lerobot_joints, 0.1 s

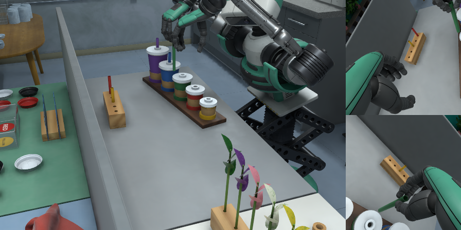R joints 144 41 -79 113 -86 92 -117, 467 -51 1062, 1 0 -100, 98 22 1, 5, tips 16 36 124, 21 56 125, 4 57 124, -12 52 122, -27 54 110. L joints 150 60 -86 97 117 -87 1, 499 204 1112, 1 0 -100, -71 70 0, 44, tips 15 -17 124, 21 -76 126, 4 -76 125, -12 -77 122, -28 -79 110. Torso joints 102. Base. Camera 922 1284 1495, -28 -83 -48, -95 32 0
{"right_j1.pos": 143.8, "right_j2.pos": 40.6, "right_j3.pos": -79.2, "right_j4.pos": 113.3, "right_j5.pos": -85.8, "right_j6.pos": 92.0, "right_j7.pos": -117.1, "right_grip.pos": 5, "right_thumb_x.pos": 15.9, "right_thumb_y.pos": 36.5, "right_thumb_z.pos": 123.7, "right_index_x.pos": 21.1, "right_index_y.pos": 56.0, "right_index_z.pos": 125.3, "right_middle_x.pos": 4.1, "right_middle_y.pos": 57.4, "right_middle_z.pos": 124.5, "right_ring_x.pos": -12.3, "right_ring_y.pos": 51.6, "right_ring_z.pos": 121.5, "right_little_x.pos": -27.5, "right_little_y.pos": 53.7, "right_little_z.pos": 109.6, "left_j1.pos": 149.6, "left_j2.pos": 60.0, "left_j3.pos": -86.5, "left_j4.pos": 96.5, "left_j5.pos": 117.2, "left_j6.pos": -87.3, "left_j7.pos": 1.0, "left_grip.pos": 46, "left_thumb_x.pos": 15.2, "left_thumb_y.pos": -17.3, "left_thumb_z.pos": 124.1, "left_index_x.pos": 20.8, "left_index_y.pos": -76.2, "left_index_z.pos": 125.6, "left_middle_x.pos": 3.6, "left_middle_y.pos": -76.2, "left_middle_z.pos": 125.4, "left_ring_x.pos": -12.5, "left_ring_y.pos": -77.1, "left_ring_z.pos": 121.8, "left_little_x.pos": -27.6, "left_little_y.pos": -78.9, "left_little_z.pos": 109.6, "t1.pos": 101.9, "forward.pos": 0.0, "left.pos": 0.0, "turn_left.pos": 0.0}

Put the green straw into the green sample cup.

{"right_j1.pos": 144.7, "right_j2.pos": 44.8, "right_j3.pos": -77.4, "right_j4.pos": 119.9, "right_j5.pos": -82.3, "right_j6.pos": 92.9, "right_j7.pos": -115.7, "right_grip.pos": 1, "right_thumb_x.pos": 16.9, "right_thumb_y.pos": 38.8, "right_thumb_z.pos": 122.9, "right_index_x.pos": 20.9, "right_index_y.pos": 54.0, "right_index_z.pos": 124.8, "right_middle_x.pos": 4.2, "right_middle_y.pos": 56.0, "right_middle_z.pos": 123.9, "right_ring_x.pos": -12.4, "right_ring_y.pos": 51.5, "right_ring_z.pos": 121.5, "right_little_x.pos": -27.4, "right_little_y.pos": 53.7, "right_little_z.pos": 109.6, "left_j1.pos": 149.5, "left_j2.pos": 59.9, "left_j3.pos": -86.5, "left_j4.pos": 96.5, "left_j5.pos": 117.2, "left_j6.pos": -87.3, "left_j7.pos": 0.9, "left_grip.pos": 46, "left_thumb_x.pos": 15.0, "left_thumb_y.pos": -16.6, "left_thumb_z.pos": 124.2, "left_index_x.pos": 20.8, "left_index_y.pos": -76.7, "left_index_z.pos": 125.6, "left_middle_x.pos": 3.6, "left_middle_y.pos": -76.3, "left_middle_z.pos": 125.3, "left_ring_x.pos": -12.5, "left_ring_y.pos": -77.3, "left_ring_z.pos": 121.8, "left_little_x.pos": -27.6, "left_little_y.pos": -79.0, "left_little_z.pos": 109.6, "t1.pos": 102.0, "forward.pos": 0.0, "left.pos": 0.0, "turn_left.pos": 0.0}
